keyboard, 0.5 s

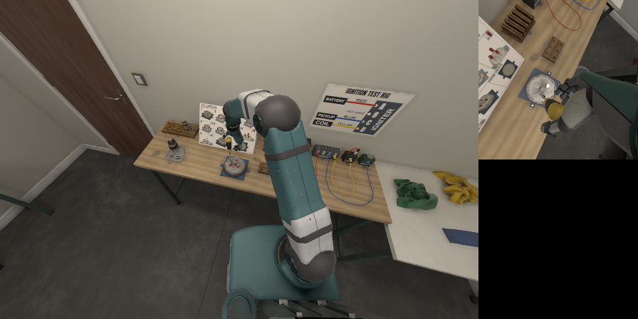R -52 651 589, -53 80 28, 71 60 -38, 66, tips 15 6 124, 24 87 125, 6 88 125. Base. Head 1 54. Camera 925, 0 81 59, 100 0 0

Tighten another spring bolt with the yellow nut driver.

> w3 q55
